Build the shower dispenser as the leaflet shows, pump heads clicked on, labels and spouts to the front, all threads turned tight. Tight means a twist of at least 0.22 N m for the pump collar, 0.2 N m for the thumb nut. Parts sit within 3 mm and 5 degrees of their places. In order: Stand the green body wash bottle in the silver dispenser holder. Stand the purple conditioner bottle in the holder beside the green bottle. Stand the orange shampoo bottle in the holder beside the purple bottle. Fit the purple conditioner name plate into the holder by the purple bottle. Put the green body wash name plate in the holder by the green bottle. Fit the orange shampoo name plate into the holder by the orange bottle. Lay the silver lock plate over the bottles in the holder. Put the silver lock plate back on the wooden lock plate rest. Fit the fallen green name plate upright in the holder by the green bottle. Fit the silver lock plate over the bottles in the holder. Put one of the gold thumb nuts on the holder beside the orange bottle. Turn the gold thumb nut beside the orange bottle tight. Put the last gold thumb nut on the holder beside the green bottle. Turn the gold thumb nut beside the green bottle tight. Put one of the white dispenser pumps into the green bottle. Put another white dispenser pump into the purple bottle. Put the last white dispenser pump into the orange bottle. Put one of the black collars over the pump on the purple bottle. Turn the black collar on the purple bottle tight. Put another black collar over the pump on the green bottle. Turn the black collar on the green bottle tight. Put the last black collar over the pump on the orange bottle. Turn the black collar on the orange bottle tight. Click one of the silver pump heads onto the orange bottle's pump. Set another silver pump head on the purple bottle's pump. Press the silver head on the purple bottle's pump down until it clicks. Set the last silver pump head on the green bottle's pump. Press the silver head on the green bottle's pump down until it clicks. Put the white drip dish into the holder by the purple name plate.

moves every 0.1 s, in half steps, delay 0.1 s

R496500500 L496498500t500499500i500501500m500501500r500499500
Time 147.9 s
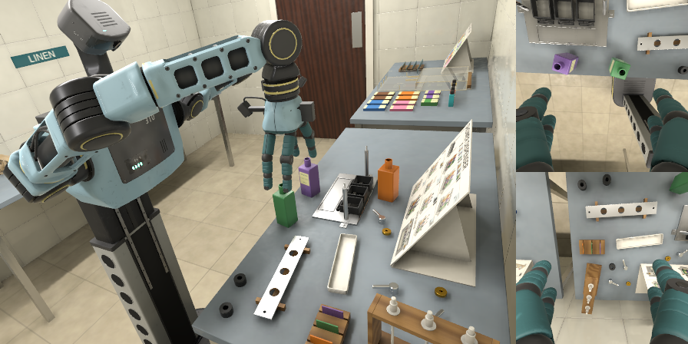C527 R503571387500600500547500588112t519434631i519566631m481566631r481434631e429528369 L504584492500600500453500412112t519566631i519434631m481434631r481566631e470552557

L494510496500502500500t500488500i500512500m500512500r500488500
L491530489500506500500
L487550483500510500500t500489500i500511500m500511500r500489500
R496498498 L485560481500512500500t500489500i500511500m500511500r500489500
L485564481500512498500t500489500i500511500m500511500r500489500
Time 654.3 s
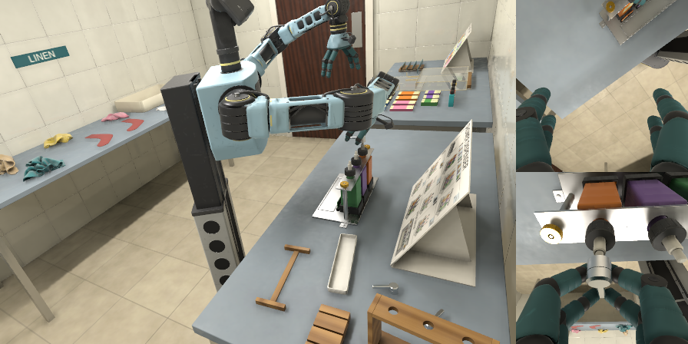C527 R565621520459588525447500415000t519492627i519503625m481509629r481491629e545567441 L568571573500600500407500464112t519566631i519433631m481434631r481566631e510540616

R504416474529532520500
R509420450544556529500m500480489
R515436425552576535500
R521468395552588535500
R520504375544592531500e400550313
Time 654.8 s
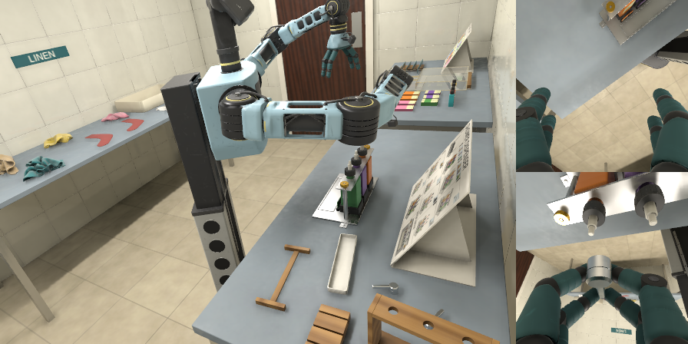C527 R567607513461572558422508438000t519492627i519503625m481509629r481491629e543568423 L568571573500600500407500464112t519566631i519433631m481434631r481566631e510540616

R515542365532588526500e384538332
R506568366523580521500
R500586370513568517500
R496596377505560512500
R489604383499552508500
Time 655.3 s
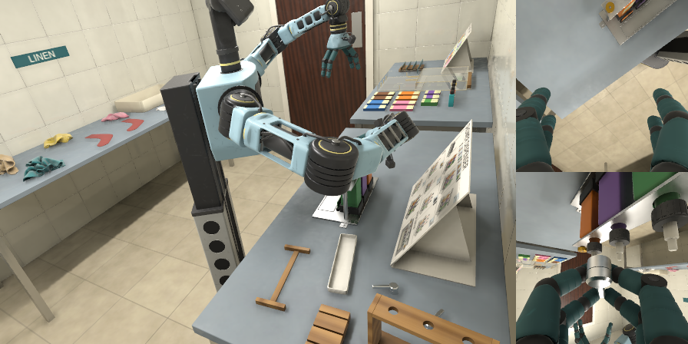C527 R570617487493553584400501491000t519492627i519503625m481509629r481491629e521575391 L568571572500600500407500464112t519566631i519433631m481434631r481566631e510541616

R485610389496546506500
R481614393494542506500
R478616398492538503500
R478616412490532503500
R479614426490526501500
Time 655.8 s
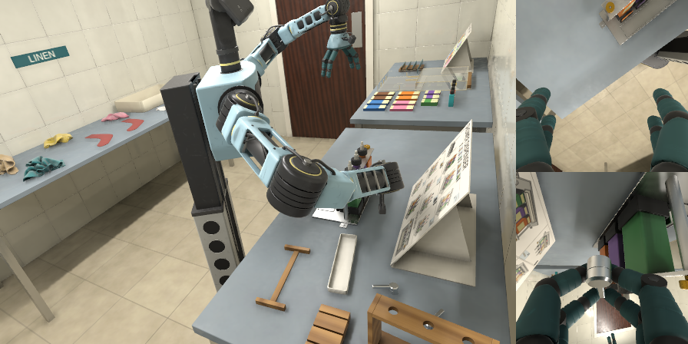C527 R568639465517556581403497523000t519492627i519503625m481509629r481491629e503577380 L568571572500600500407500464112t519566631i519433631m481434631r481566631e510540616

R485608451
R492598473
R495568490
R496536498498502500500
hold
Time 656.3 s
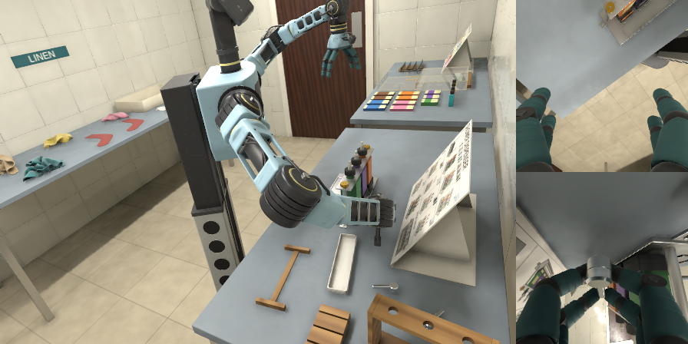C527 R566659457524558578405497531000t519492627i519503625m481509629r481491629e500583380 L568571572500600500407500464112t519566631i519433631m481434631r481566631e510540615

hold
hold
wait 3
R500498502
hold
hold
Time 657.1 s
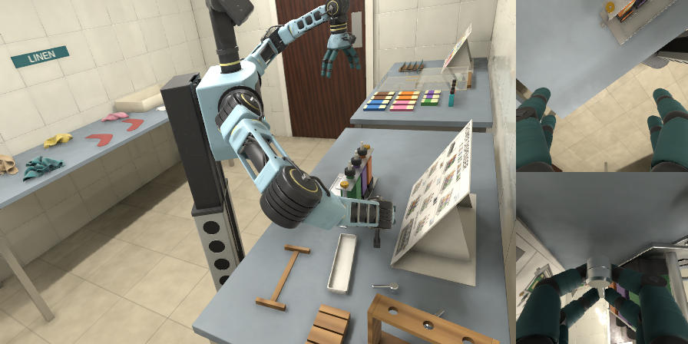C527 R566660457524559577405498532000t519492627i519503625m481509629r481491629e500584380 L568571572500600500407500464112t519566631i519433631m481434631r481566631e510540615

R500500502
hold
hold
R498498500
R498504500
R498512500
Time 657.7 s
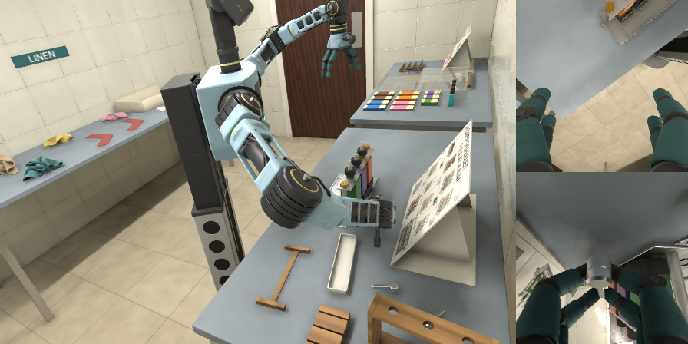C527 R567660458524559577405498532000t519492627i519503625m481509629r481491629e500584381 L568571572500600500407500464112t519566631i519433631m481434631r481566631e510540616

R498522500
R498526500
R498524500
R498518500
R498512500
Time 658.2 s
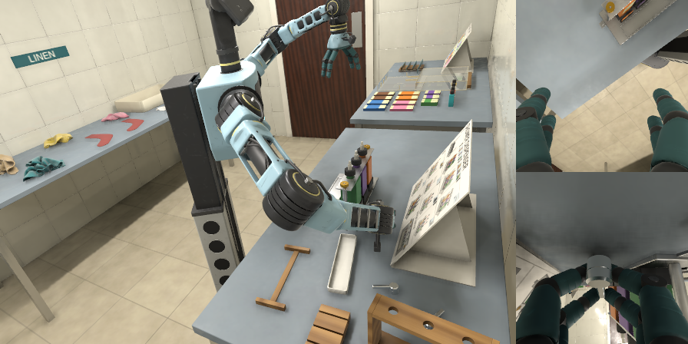C527 R567664458524559577405497532000t519492627i519503625m481509629r481491629e501586382 L568571572500600500407500464112t519566631i519433631m481434631r481566631e510540616

R498508500
Rt500504498i500495497m500490495r500510495
Rt501500500i500499500m500499500r500499500
Rt500499500i500502500m500502500r500498500
R498500502i500501500
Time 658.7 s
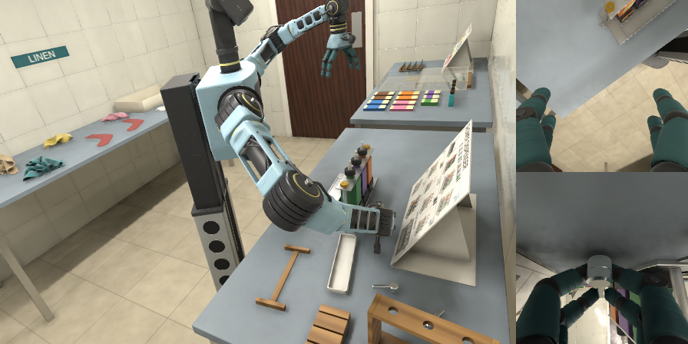C527 R566665458524559577405498532000t519492627i519504626m481510629r481489629e501587382 L568571572500600500407500464112t519566631i519433631m481434631r481566631e510540616

Ri500501500
R500496502t500498501i500501500m500502500r500499500
Rt500492502i500508502m500507501r500494501
R498496500t500488503i500511503m500508501r500492501
R498496500t500486503i500512504m500507501r500493501
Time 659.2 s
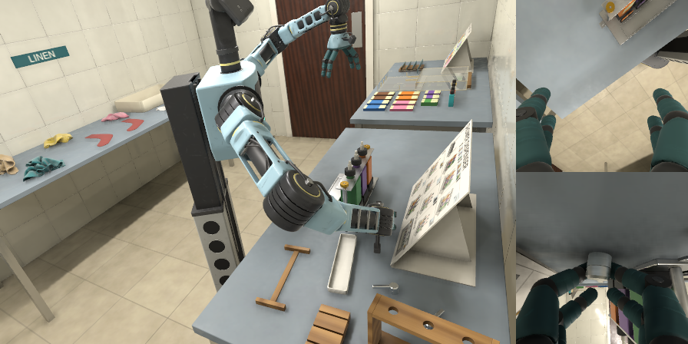C527 R567665458524559577405498532006t519487628i519509627m481515629r481485629e501587382 L568571572500600500407500464112t519566631i519433631m481434631r481566631e510540615

Rt500488503i500509503m500505501r500495501
Rt500491502i500506502m500503501r500497501
Ri500504501
hold
Rt501500501
hold
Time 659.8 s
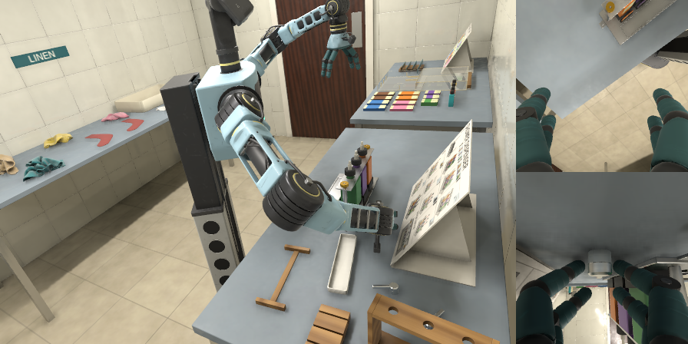C527 R567664458524559577405498532031t519473632i519521631m481521631r481479631e501587382 L568571572500600500407500464112t519566631i519433631m481434631r481566631e510540615

Rt501502500
Rt500502499
R498496502494500504500t500503499
R498490502488500505500t500504499
R498482502473500508500
R498476504461500514500
R500474504449500517500
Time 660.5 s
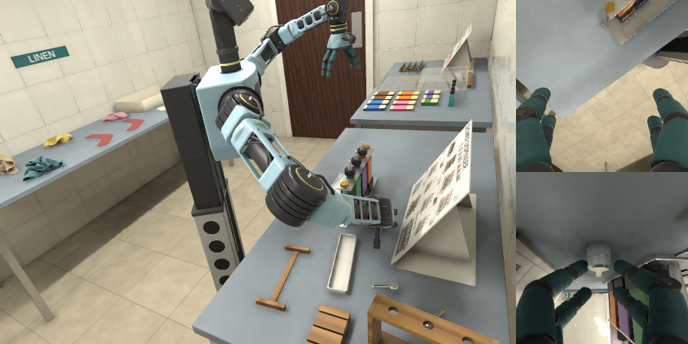C527 R566663458522566572405497532027t519478631i519521631m481521631r481479631e503584382 L568571572500600500407500464112t519566631i519433631m481434631r481566631e510540615

R502476504439502520500e569434518
R504480500430504524500
R506484498424504523500
R506492496420504525500
R504498498418504525500
